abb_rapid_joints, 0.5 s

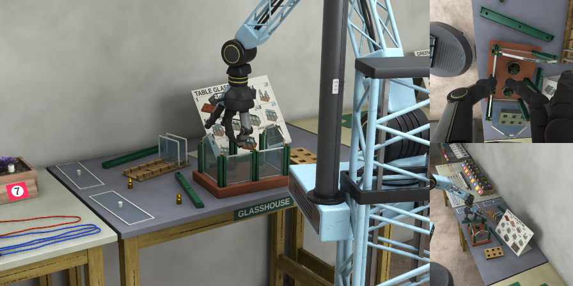R joints -17 20 22 120 -15 38 25, 516 315 176, 8 2 -100, 91 40 8, 17, tips 0 -21 176, 30 121 161, 0 19 178, -30 119 162. Torso joints 471. Base. Camera -1418 648 792, 94 -13 -31, -14 -99 -1
MoveAbsJ [-16.9,19.7,21.6,120.3,-14.6,38.1,24.8], vmax, fine, tool0;
g_MoveTo 16.6;
Set_thumb [0.0,-21.2,175.7];
Set_index [30.3,120.5,160.8];
Set_middle [0.0,18.7,177.9];
Set_ring [-30.3,119.4,161.7];
Set_torso [471.0];
Set_base [0.0,0.0,0.0];

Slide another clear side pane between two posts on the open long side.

MoveAbsJ [-12.0,27.0,25.6,109.9,-17.9,43.6,3.1], vmax, fine, tool0;
g_MoveTo 16.4;
Set_thumb [0.0,-21.4,175.7];
Set_index [30.3,124.9,156.9];
Set_ring [-30.3,122.6,158.8];
